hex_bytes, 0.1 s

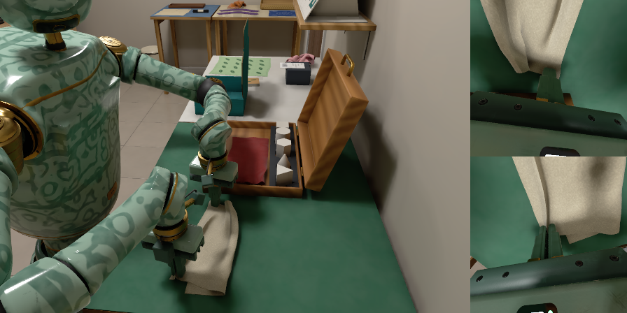R -124 566 420, 1 100 0, 95 -1 -31, 2. L -58 566 629, 0 100 0, -95 0 31, 0. Base. Camera 1360, -1 56 83, 100 1 0

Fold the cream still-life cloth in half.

800800800800800800FE7800800800800800800FE0800800800
